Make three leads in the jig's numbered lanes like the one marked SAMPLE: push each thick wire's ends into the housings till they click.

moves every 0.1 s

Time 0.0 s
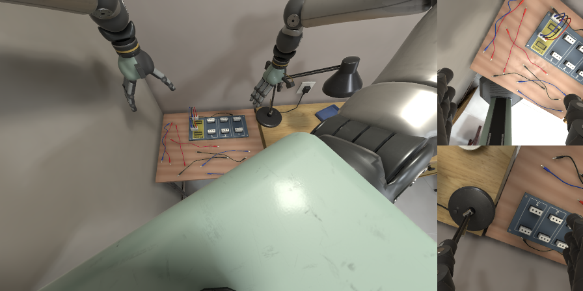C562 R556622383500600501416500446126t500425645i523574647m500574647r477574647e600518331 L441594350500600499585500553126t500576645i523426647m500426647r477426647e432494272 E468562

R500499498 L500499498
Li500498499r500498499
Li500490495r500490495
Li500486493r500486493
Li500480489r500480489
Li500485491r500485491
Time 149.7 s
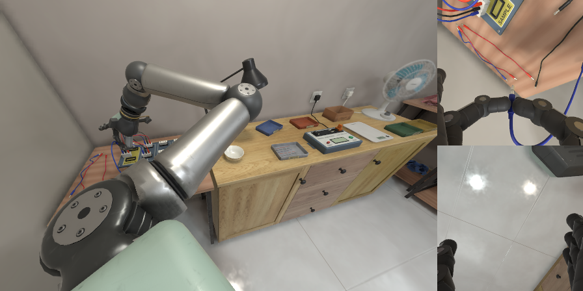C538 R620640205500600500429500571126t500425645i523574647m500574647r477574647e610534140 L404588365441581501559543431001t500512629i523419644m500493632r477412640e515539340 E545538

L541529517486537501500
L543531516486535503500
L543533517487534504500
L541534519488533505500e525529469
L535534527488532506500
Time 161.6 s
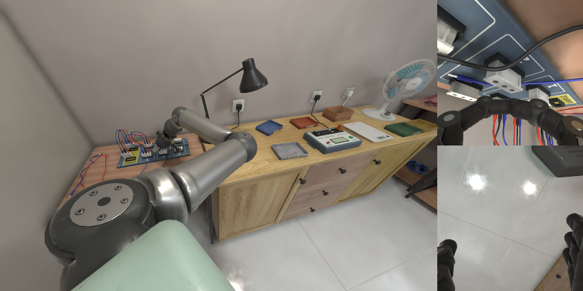C538 R620640205500600500429500571126t500425645i523574647m500574647r477574647e610534140 L418628406444578529454500411000t500508627i523403634m500496628r477403634e516572340 E545538

Lt500501500i500506505m500502499r500507505
Lt500503501i500507505m500497501r500508505
Lt500503501i500503502r500503502
Li500499499
Lt500496498i500496497m500506496r500499499
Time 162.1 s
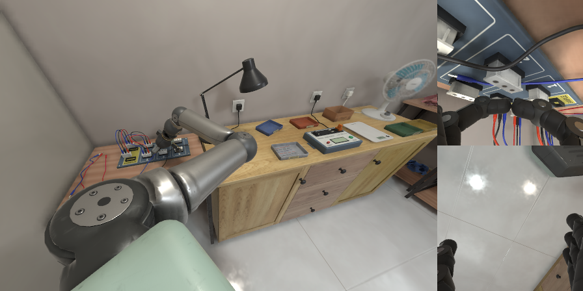C538 R620640205500600500429500571126t500425645i523574647m500574647r477574647e610534140 L418628406444578529454500411000t500511628i523410639m500493629r477410639e516572340 E545538

Lt500490493i500498498m500516489r500499499
Lt500486490i500502501m500520484r500501500
Lt500490494i500507504m500514490r500507504
Lt500495497i500507504m500509494
Lt500499499i500507504m500503498r500507504
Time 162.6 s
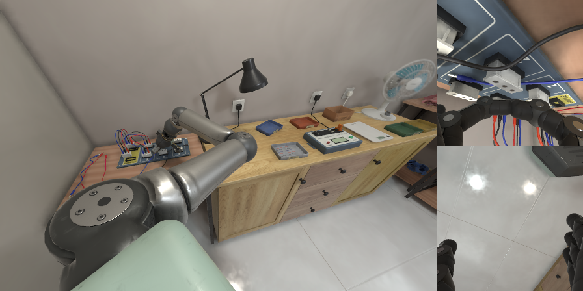C538 R620640205500600500429500571126t500425645i523574647m500574647r477574647e610534140 L418628406444578529454500411000t500508626i523413641m500496627r477415642e516572340 E545538

Lt500503502i500507504m500497502r500507504
Lt500504502i500507503m500496502r500504502
Lt500503501i500501500r500499499
Lt500497498i500494497m500505497r500493496
Lt500490494m500515490
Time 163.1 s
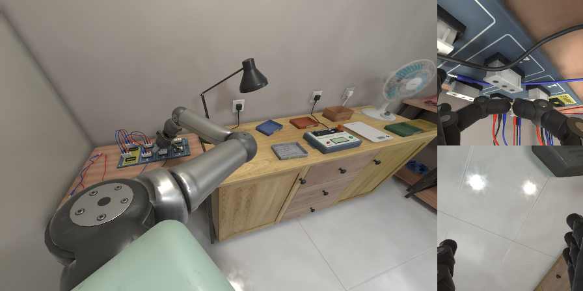C538 R620640205500600500429500571126t500425645i523574647m500574647r477574647e610534140 L418628406444578529454500411000t500511627i523418643m500494629r477418643e516572340 E545538

Lt500486491i500497499m500521485r500497498
L507497496t500491494i500498499m500514490r500497498
L517492490t500501499i500491494m500501498r500491494
L519485484503491497500t500510502i500485489m500488503r500487491
L514479480507479494500t500512503i500485489m500484504r500487491
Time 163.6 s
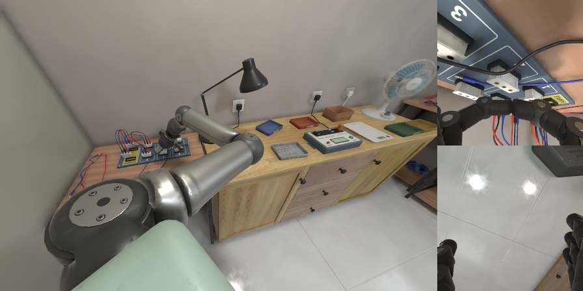C538 R620640205500600500429500571126t500425645i523574647m500574647r477574647e610534140 L423625402444578528458503409000t500511626i523407637m500494627r477407637e521570336 E545538

L505479480511468491500t500509503m500487504r500491493e505470500
L495484483514461490500r500494495e496468509
L489488486515456491500t500501501m500499501e490469513
L489491487515455493500e487472512
L490493487515455496500t500499500e486475511
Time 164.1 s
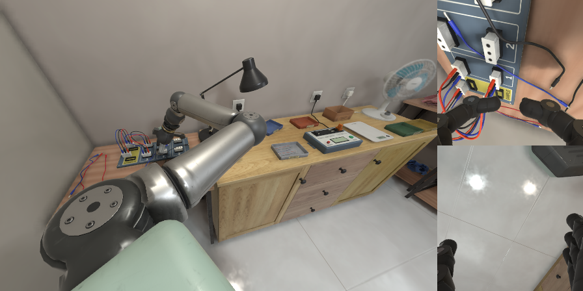C538 R620639205500600500429500571126t500425645i523574647m500574647r477574647e610533140 L422616393444582507530529409019t500519629i523398629m500482631r477397629e519553339 E545538

L489494487515454498500m500501499
L489496488515454500500t500499500
L490498488514454502500
L490498487514454505500m500501500
L489499487514455507500t500499500e478478510
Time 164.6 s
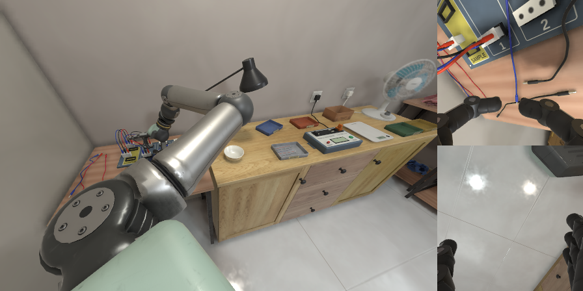C538 R620639205500600500429500571126t500425645i523574647m500574647r477574647e610533140 L417614385447583482583548474017t500518629i523398629m500483630r477397629e509542345 E545538

L490500487514455509500m500501500
L490500487513456511500
L489500487512456514500
L490501487511457515500
L490502488511458517500
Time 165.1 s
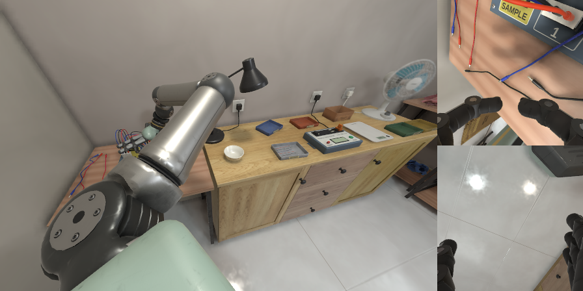C538 R620639205500600500429500571126t500425645i523574647m500574647r477574647e610534140 L412614379452579461564562546016t500518629i523398629m500484630r477397629e495532350 E545538

L490503487510458520500
L490504487509458522500
L490505488508460523500
L490506488508461525500
L490508487507462527500
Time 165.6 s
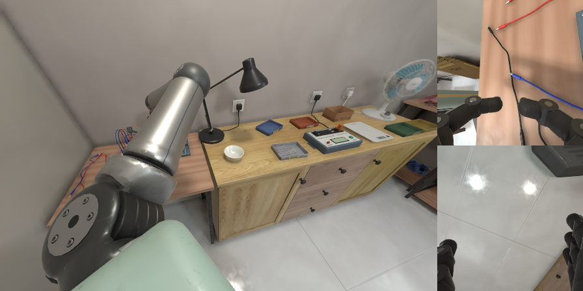C538 R620639205500600500429500571126t500425645i523574647m500574647r477574647e610534140 L407617371462569438477558578016t500518629i523398629m500484630r477397629e479528355 E545538

L490510487506464528500
L491512488505464530500
L491514489503468529500
L491516489502474526500
L493517490501482518500
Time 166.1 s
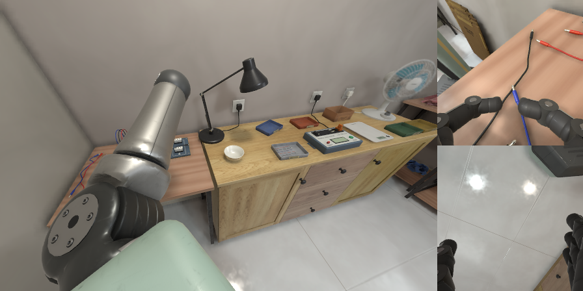C538 R620639205500600500429500571126t500425645i523574647m500574647r477574647e611534140 L402624365472557422414521546016t500518629i523398629m500484630r477397629e465534358 E545538

L496518494501492508500
L498513497
hold
hold
hold
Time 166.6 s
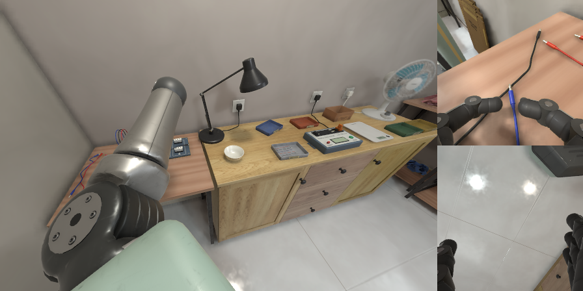C538 R620639205500600500429500571126t500425645i523574647m500574647r477574647e610534140 L401629363474555421409514540016t500518629i523398629m500484630r477397629e462538359 E545538

L498506494
L497513489501500499500
L496516488502500499500
L497515489
L498512492
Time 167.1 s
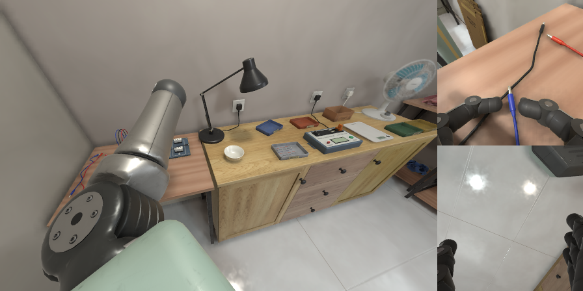C538 R620639205500600500429500571126t500425645i523574647m500574647r477574647e611534140 L400636359474557422410514540016t500518629i523398629m500484630r477397629e462540360 E545538

L498509496
L499505498
hold
Lt500500501
Lt500499501m500502500
Lt500496501m500505500
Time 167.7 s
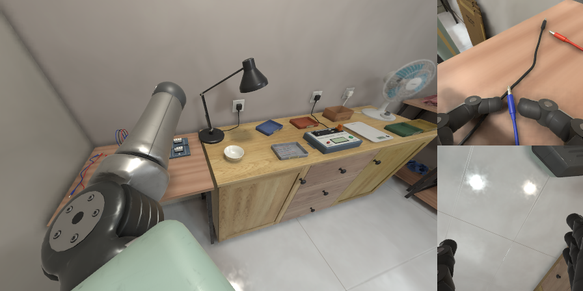C538 R620639205500600500429500571126t500425645i523574647m500574647r477574647e610534140 L400638358474557422409513540015t500517628i523398629m500484630r477397629e461541360 E545538

L500501499500500499500
Lt500496500m500505500
Lt500496500m500505500
Lt500496500m500505500
Lt500496500m500505500
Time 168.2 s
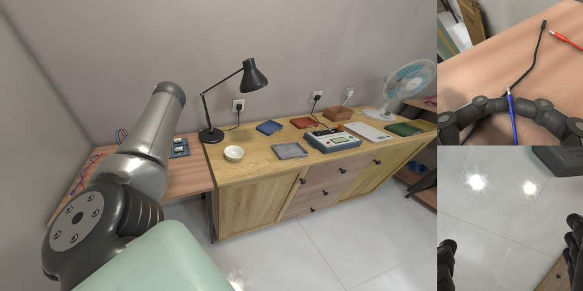C538 R620639205500600500429500571126t500425645i523574647m500574647r477574647e611534140 L400638358474557422409514540004t500513629i523398629m500492631r477397629e461541360 E545538

Lt500496500m500502500
L500501499t500498498m500505497r500502501
Lt500492494i500503502m500514489r500506505
Lt500487490i500506505m500522482r500506505
Lt500486490i500506505m500524481r500506505
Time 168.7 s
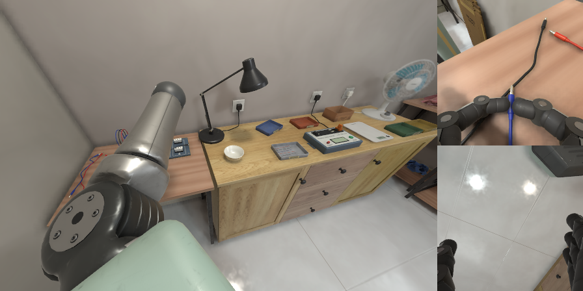C538 R620639205500600500429500571126t500425645i523574647m500574647r477574647e610534140 L400638358474557422409514540002t500512629i523400631m500492631r477398630e461541360 E545538

L500500499t500485490i500506505m500525480r500506505
L500493499i500506505r500506505
L499485499i500507505r500506505
L499480499t500486491i500507505m500523482r500506505
L500480499t500489493m500518486r500507505
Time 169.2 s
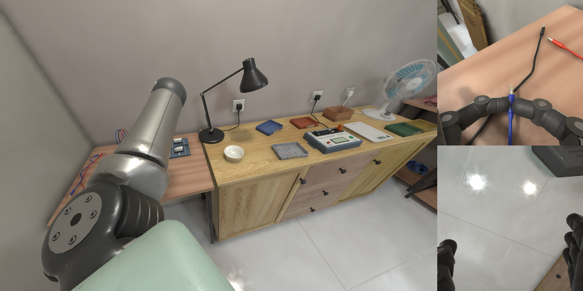C538 R620639205500600500429500571126t500425645i523574647m500574647r477574647e611533140 L400633357474557422410514540001t500512629i523410639m500492631r477405635e462537359 E545538

L500487499t500493496i500505503m500513491r500507504
L500494499i500503502r500507504
Lr500507504
Lr500507504
L500498498500501499500i500499499r500507504
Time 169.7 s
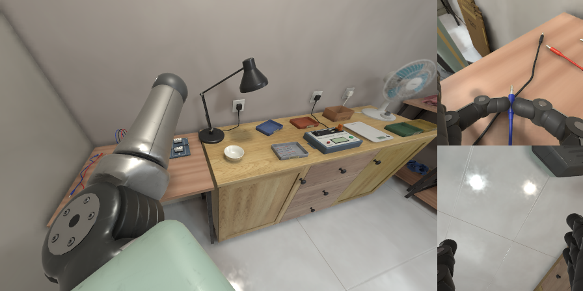C538 R620639205500600500429500571126t500425645i523574647m500574647r477574647e611533140 L400629358474557422410514540001t500512629i523414642m500493631r477416642e463535359 E545538

L501490492500505495500
L502479484500510491500r500504502
L503468475499515486500i500502501e530472488
L504460470498519482500
L501455471498524478500t500492495i500504502m500515490
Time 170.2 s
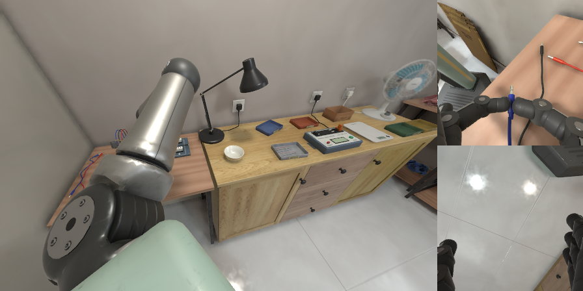C538 R620639205501600500429500571126t500425645i523574647m500574647r477574647e611534140 L401617348470562427425532558001t500512629i523415642m500493631r477421645e476524354 E545538

L496454476497529476500t500491494m500517488
L491457485495533475500t500489493i500503501m500519486
L486460494494535474500t500487492i500503501m500521484
L481463502493537475500t500486490i500503501m500523481
L478466508492539476500t500485490i500504501m500525479
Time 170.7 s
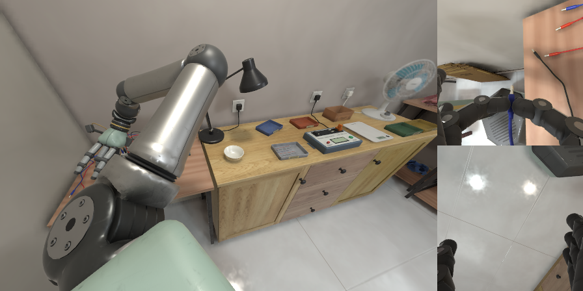C538 R620640205500600500429500571126t500425645i523574647m500574647r477574647e610534140 L395594342461573444494559580001t500512629i523420644m500493631r477422645e492518346 E545538

L478470512491541478500r500501500e501497498
L480473513491541480500
L484477514490543481500
L488482514489544483500
L494488514489545485500
